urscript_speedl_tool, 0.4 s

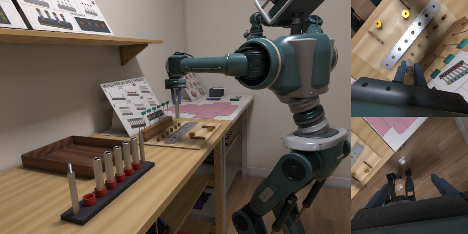R 440 35 1448, 0 100 0, 80 0 60, 110. L -6 232 1340, 2 97 -26, -100 -1 -10, 21. Base. Camera 377, -1 23 97, 100 5 0

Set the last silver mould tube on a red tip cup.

speedl(in_tool([0.000, 0.000, 0.000, 0.00, 0.00, 0.00]), a=5) # right
rq_move(0) # right
speedl(in_tool([0.198, 0.121, 0.028, -0.04, 0.01, 0.14]), a=5) # left
rq_move(233) # left
set_base([0.000, 0.000, 0.000])
